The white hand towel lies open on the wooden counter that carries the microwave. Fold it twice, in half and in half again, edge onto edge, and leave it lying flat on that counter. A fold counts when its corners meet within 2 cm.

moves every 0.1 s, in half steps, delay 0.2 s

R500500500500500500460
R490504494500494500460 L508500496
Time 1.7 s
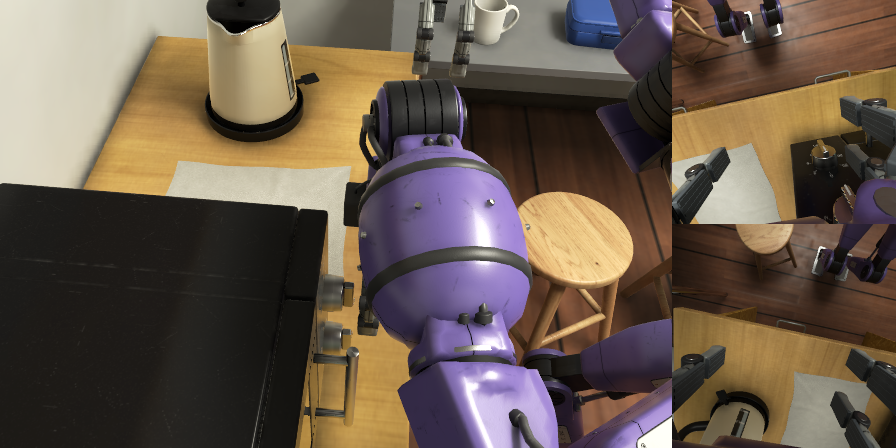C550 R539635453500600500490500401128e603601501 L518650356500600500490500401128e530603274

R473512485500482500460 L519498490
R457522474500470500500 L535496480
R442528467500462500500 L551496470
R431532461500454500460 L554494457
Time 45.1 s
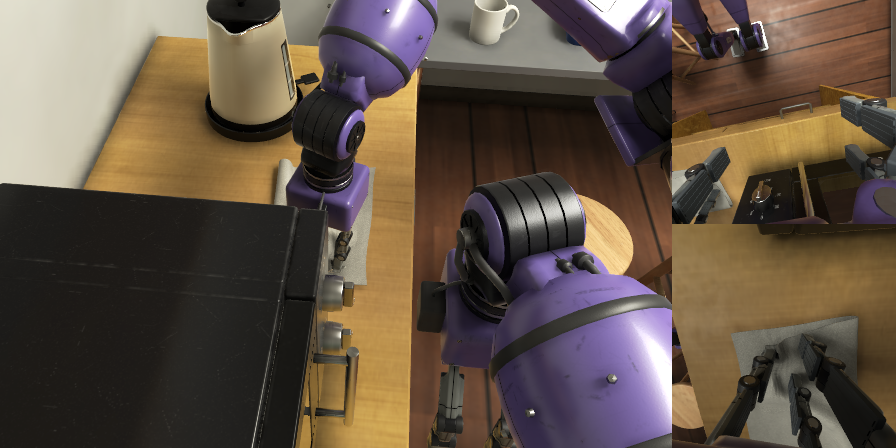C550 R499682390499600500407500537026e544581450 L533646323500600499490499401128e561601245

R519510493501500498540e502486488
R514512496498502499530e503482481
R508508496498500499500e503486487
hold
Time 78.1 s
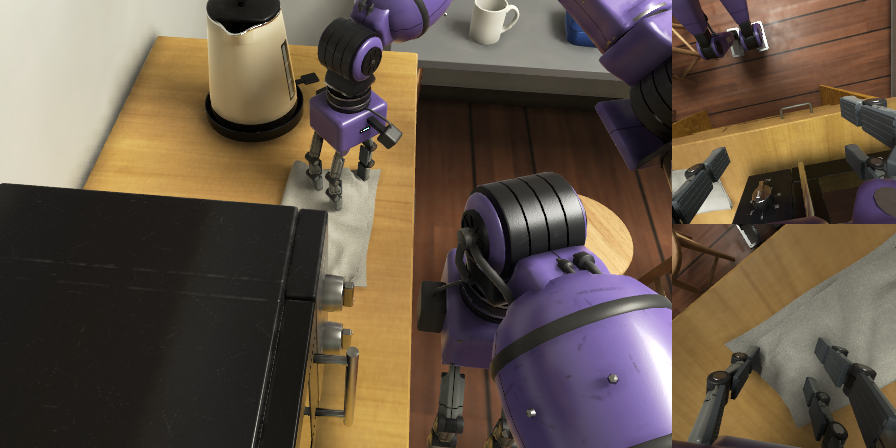C550 R506683430500600500419500441074e565595484 L533646323500600500490500401128e561601245

R508506506
hold
hold
hold
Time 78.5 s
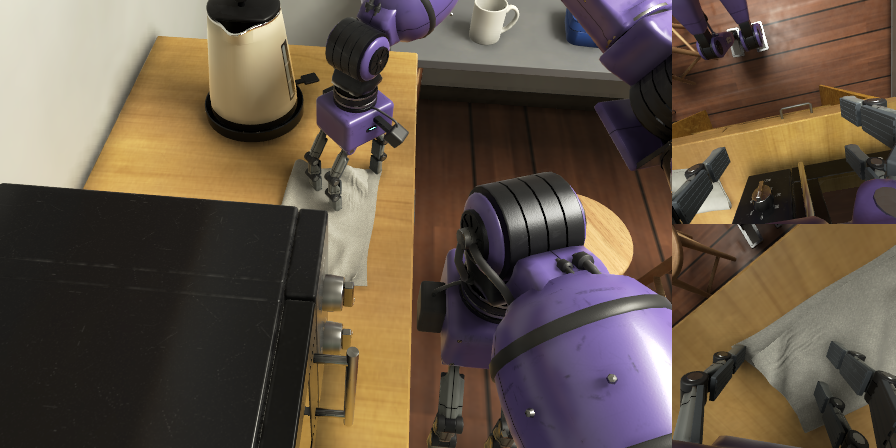C550 R508684431499600500419500441093e567595486 L533646323500600500490500401128e561601245

R498490499
R497476497
R492458494
R491450492
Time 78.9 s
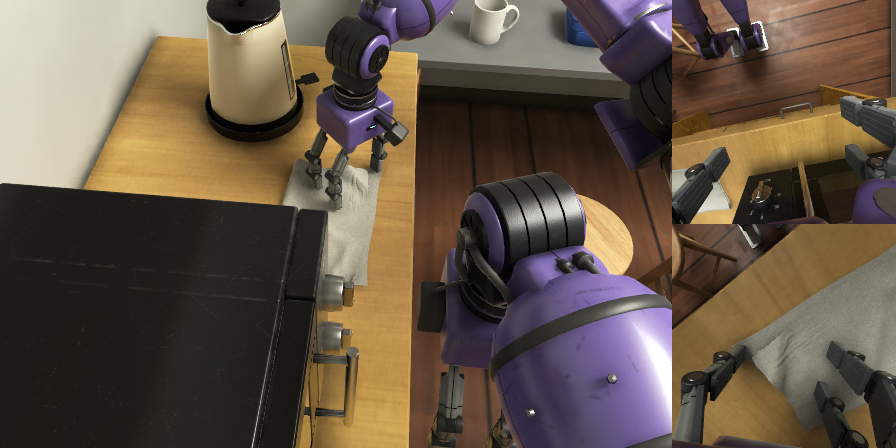C550 R508682431500600500419500441093e567595486 L533646323500600499490499401128e561601245

R492458494
R494468495
R495482496
R498496499
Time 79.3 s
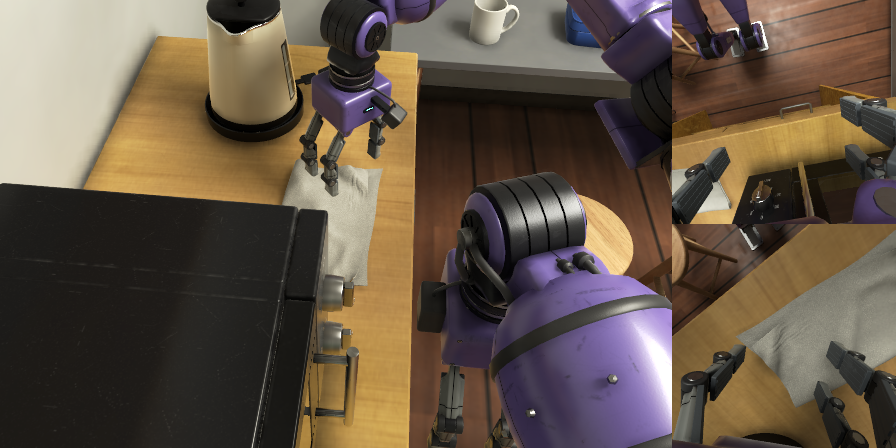C550 R506672430500600500419500441093e567592485 L533646323500600499490499401128e561601245

hold
hold
R502514504503496497474e494498495
R502528507504492495500e488502493
R501536506504494495500e485506493
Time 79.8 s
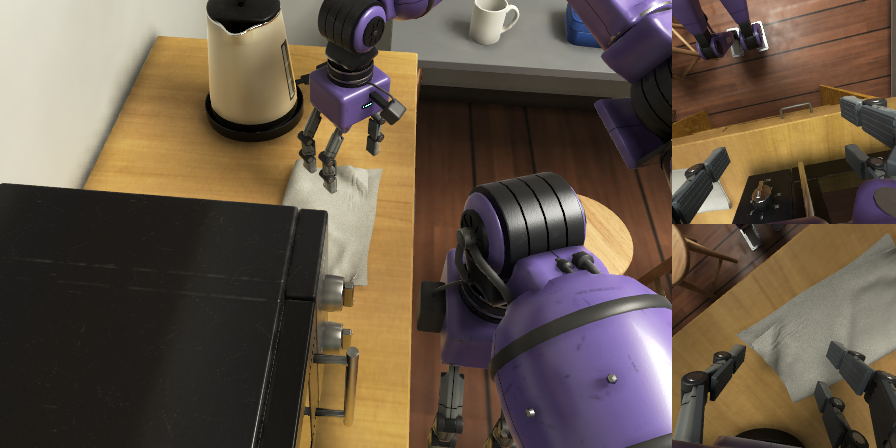C550 R506672430500600500420500440093e567592484 L533646323500600499490499401128e561601245

R500538503503496497500
R500534503
R500526500
R500514500
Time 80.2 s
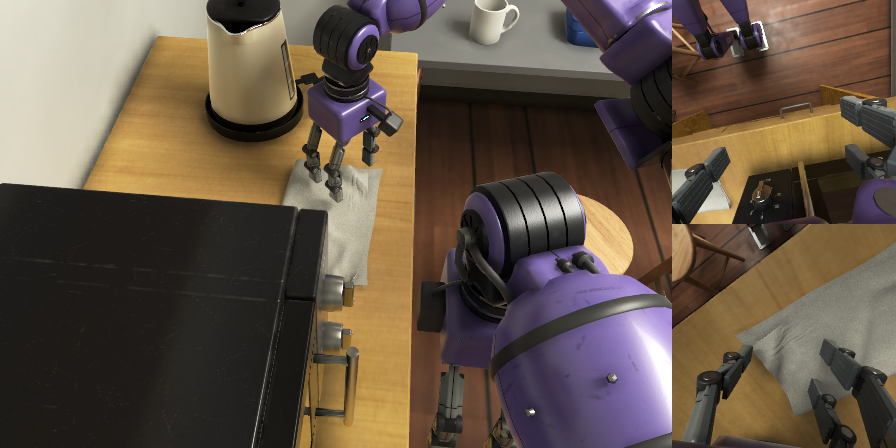C550 R506680431503600503422505437067e564594483 L533646323500600499490499401128e561601245

hold
hold
R497502497501500498490
R492502494501500498490
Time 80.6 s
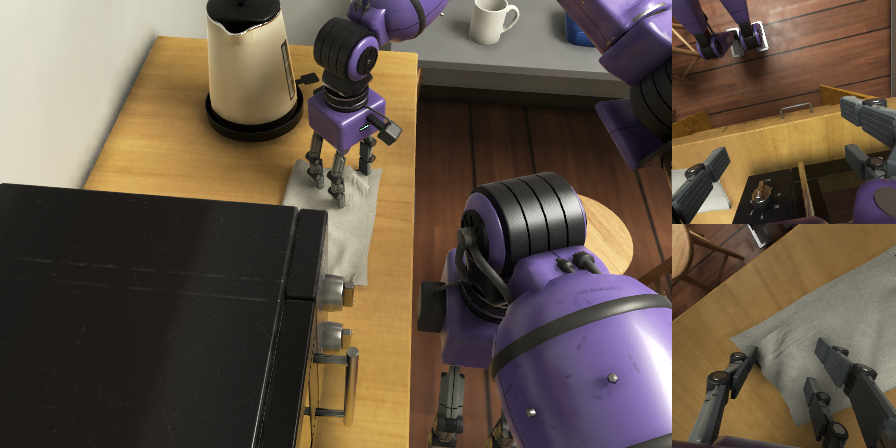C550 R506682431503600503422504437067e564594483 L533646323500600499490499401128e561601245

R489502491501500498490
R489500491503500497500
R492500494503500497490
R498504499501500498490
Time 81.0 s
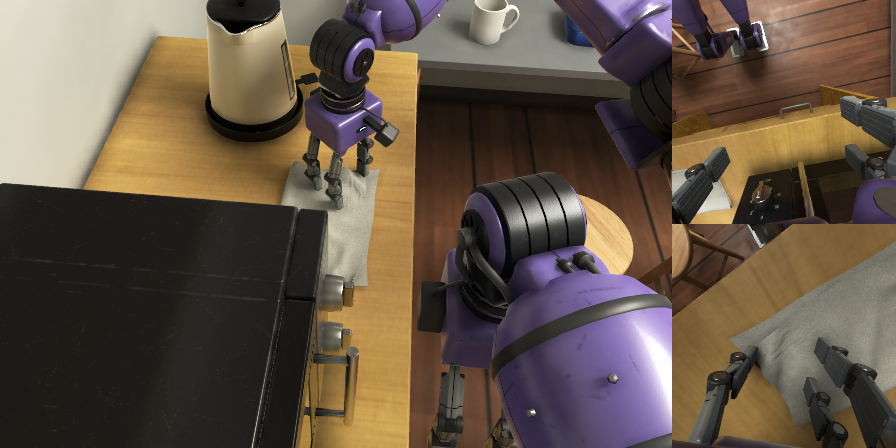C550 R504682429504600503422505437060e561594481 L533646323500600499490499401128e561601245

R500504500500500500490
R502504501500500500495
hold
hold
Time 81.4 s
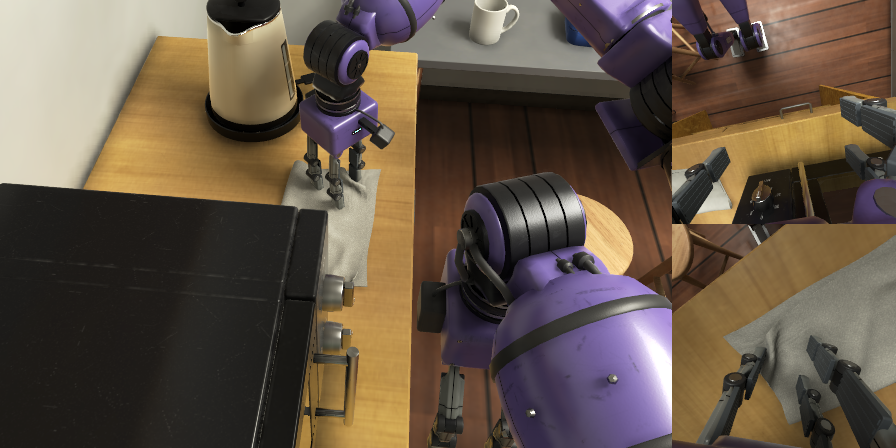C550 R503682429504600504423505437045e560594481 L533646323500600499490499401128e561601245

R498502499501500498490
R494502498503500497490
R491502495503500497490
R488504490503500497490
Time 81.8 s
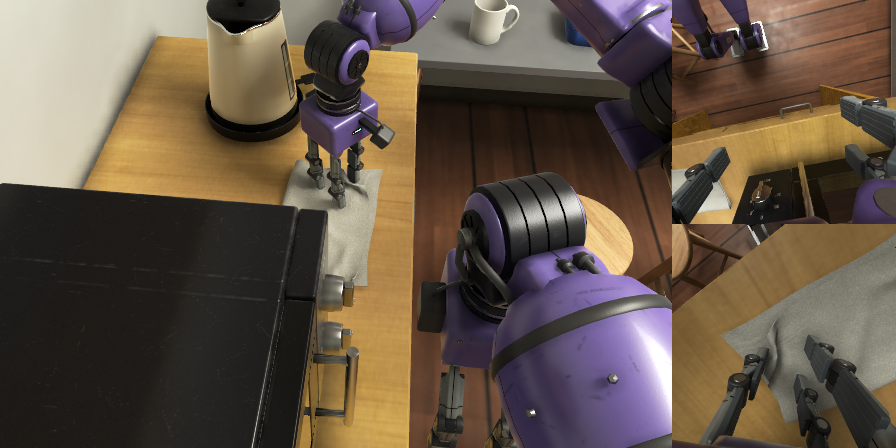C550 R503682428504600504423506437033e559594480 L533646323500600499490499401128e561601245

R486506488503500497490
R486506488501500498490
R488506490501500498492
R489506491500500500494
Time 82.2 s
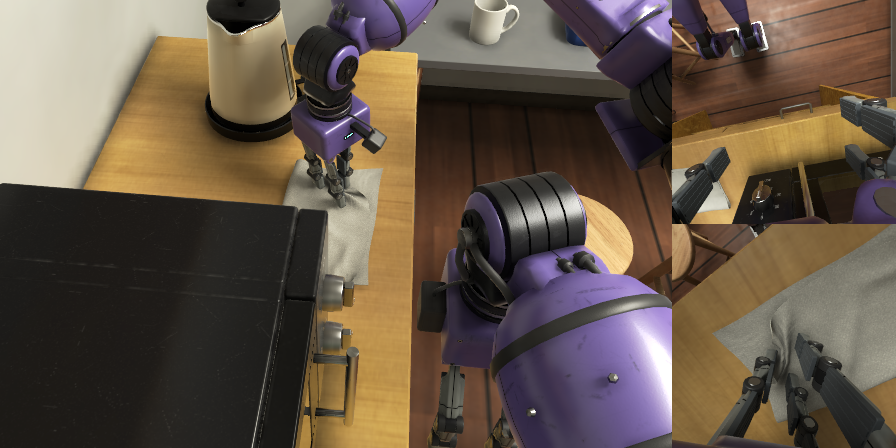C550 R501682426506600505423508437013e556594476 L533646323500600499490499401128e561601245

R492504494
R495504496
hold
hold
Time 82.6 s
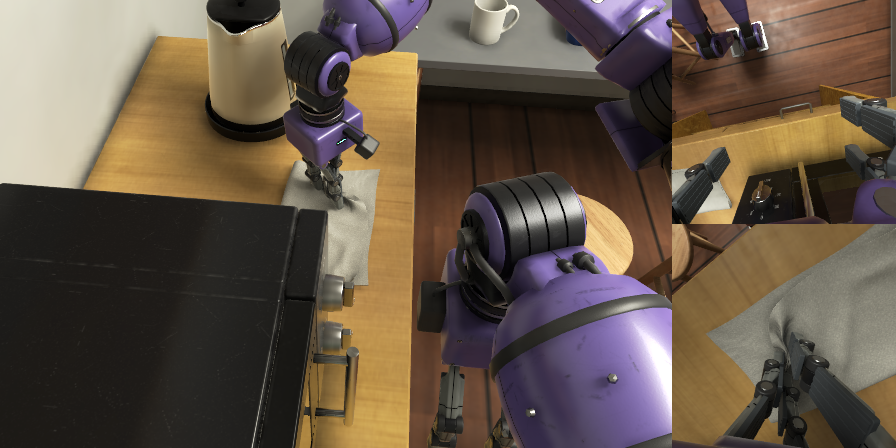C550 R499683425507600505423509437002e554595475 L533646323500600499490499401128e561601245

R500494500
R506484499499500502500e510488503
R513480500497502503500
R520482498497502503500
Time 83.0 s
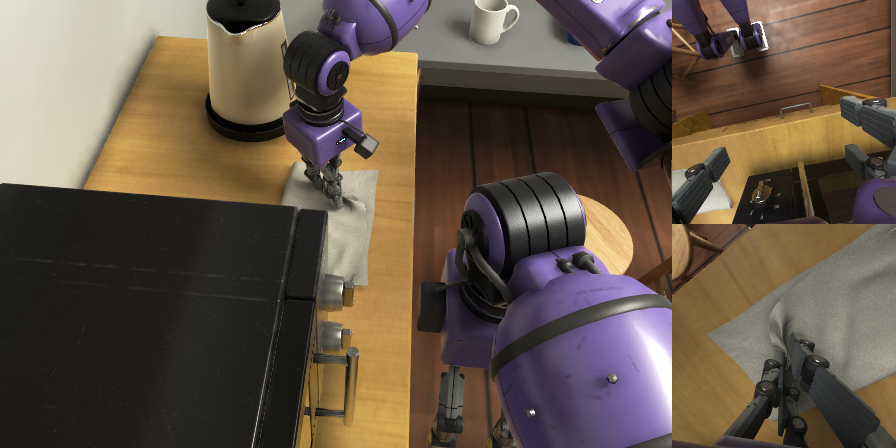C550 R499682425506600505423508437002e555594475 L533646323500600499490499401128e561601245

R523490498497502503500
R523494498497504503500
R523498498
R520502498499502502500
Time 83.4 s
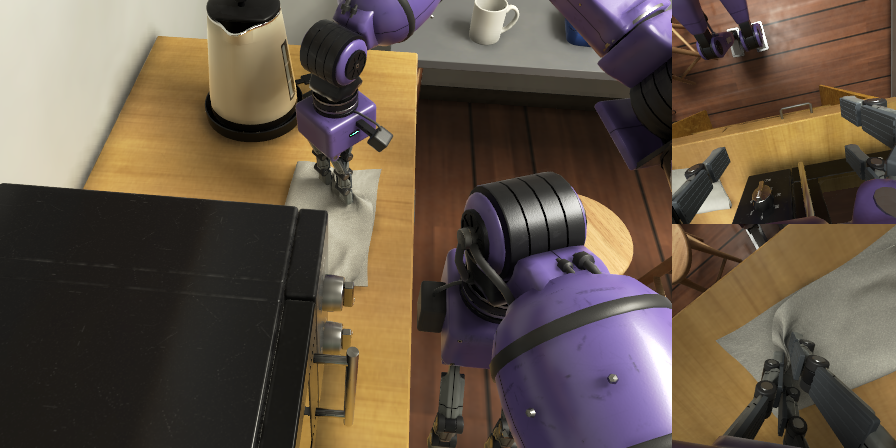C550 R504679424504600503421505439002e559592479 L533646323500600500490500401128e561601245

R511502499
hold
R500500500
hold
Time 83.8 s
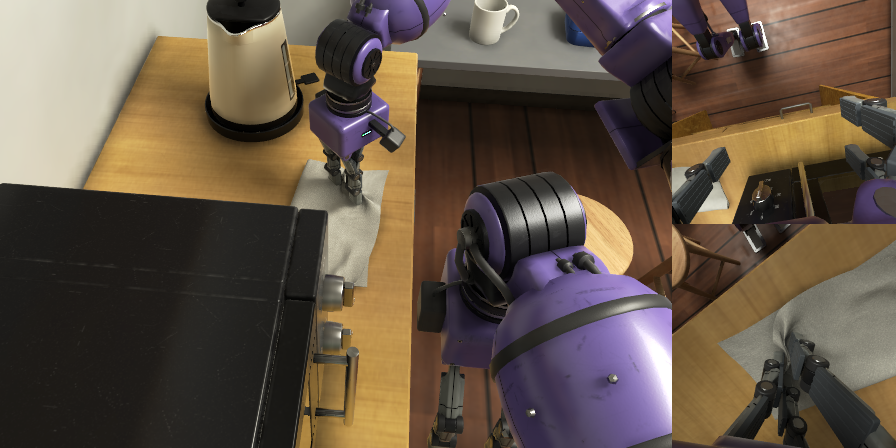C550 R506679424503600503420504440002e561592480 L533646323500600499490499401128e561601245

R503500500
R509504502501502498500
R514506502501504498500
R512510502501502498500
R507514501503500497500
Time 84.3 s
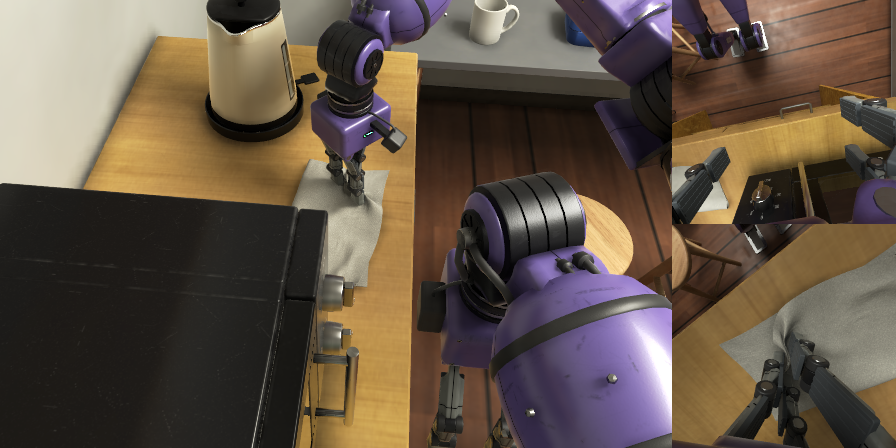C550 R508680424504600503420505441002e562593481 L533646323500600499490499401128e561601245

R504518501
R500516500501502498500
R500508500
hold
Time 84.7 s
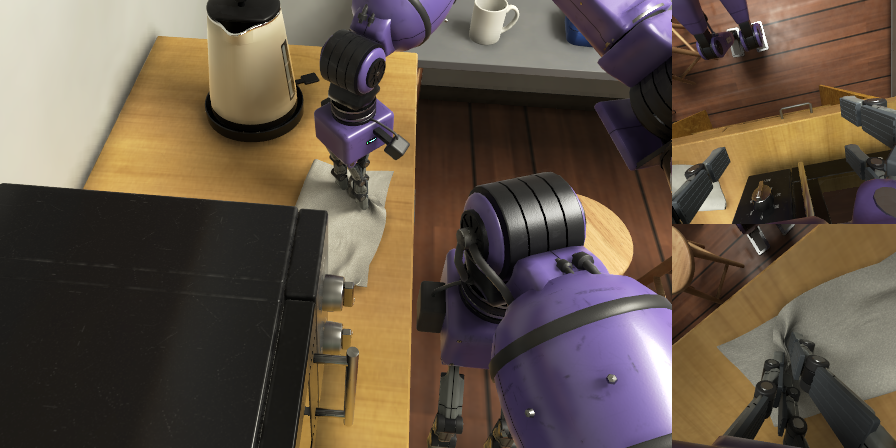C550 R509683424505600504419507441002e560594480 L533646323500600499490499401128e561601245

hold
R503504503500498500528
R509502505
R514500509e510496506
R514498512e512496507
